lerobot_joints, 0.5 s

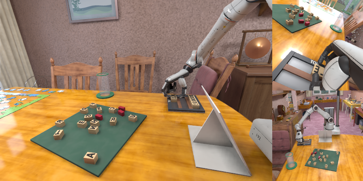R joints 66 42 93 34 63 -115, 430 -446 25, -1 24 -97, 100 3 0, 22, tips 24 37 155, 24 95 157, 9 63 91, -14 60 81, -32 59 74. Torso joints 578. Base. Camera 471 361 376, 23 -91 -35, -97 -23 -4
{"j1.pos": 65.8, "j2.pos": 41.9, "j3.pos": 93.5, "j4.pos": 34.2, "j5.pos": 62.9, "j6.pos": -114.7, "grip.pos": 16, "thumb_x.pos": 24.0, "thumb_y.pos": 36.5, "thumb_z.pos": 155.0, "index_x.pos": 23.9, "index_y.pos": 95.4, "index_z.pos": 156.8, "middle_x.pos": 9.3, "middle_y.pos": 63.3, "middle_z.pos": 90.7, "ring_x.pos": -14.2, "ring_y.pos": 60.1, "ring_z.pos": 81.1, "little_x.pos": -31.8, "little_y.pos": 59.0, "little_z.pos": 73.9, "t1.pos": 578.1, "forward.pos": 0.0, "left.pos": 0.0, "turn_left.pos": 0.0}

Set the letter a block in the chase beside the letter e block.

{"j1.pos": 61.0, "j2.pos": 33.7, "j3.pos": 101.2, "j4.pos": 36.7, "j5.pos": 59.9, "j6.pos": -110.7, "grip.pos": 16, "thumb_x.pos": 24.0, "thumb_y.pos": 36.1, "thumb_z.pos": 155.1, "index_x.pos": 23.4, "index_y.pos": 96.8, "index_z.pos": 156.7, "middle_x.pos": 9.3, "middle_y.pos": 62.1, "middle_z.pos": 104.8, "ring_x.pos": -14.1, "ring_y.pos": 57.3, "ring_z.pos": 93.4, "little_x.pos": -30.2, "little_y.pos": 55.8, "little_z.pos": 83.7, "t1.pos": 578.2, "forward.pos": -0.2, "left.pos": 0.0, "turn_left.pos": 0.0}
